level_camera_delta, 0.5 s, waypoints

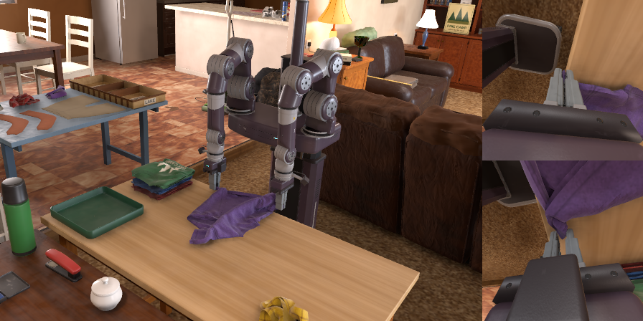R -71 882 1727, 0 100 0, -59 0 -81, 14. L 194 879 1572, 0 100 0, -59 0 -80, 7. Base. Camera 1711, 2 40 91, 100 -5 0

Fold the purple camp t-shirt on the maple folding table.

R494492499500500500536 L500500500500500500498 B500500500
